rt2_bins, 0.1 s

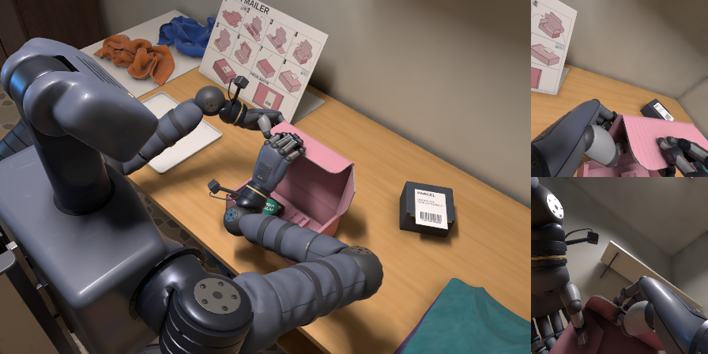R 550 52 1007, 99 12 -7, 7 2 100, 0, tips 15 39 123, 24 51 124, 1 51 125, -12 51 121, -28 50 109. L 589 86 946, 2 -88 -47, -98 -11 18, 2, tips 16 -33 121, 22 -50 124, 3 -50 124, -12 -52 120, -27 -53 109. Base. Camera -92 -464 1752, 51 46 -73, 70 -71 4

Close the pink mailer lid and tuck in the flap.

0 128 128 127 128 123 128 255 128 128 128 129 129 128 128 128 128 128 128 128 128 128 128 128 128 128 128 129 128 255 128 127 128 128 130 127 128 130 127 128 127 128 128 128 128 128 128 128
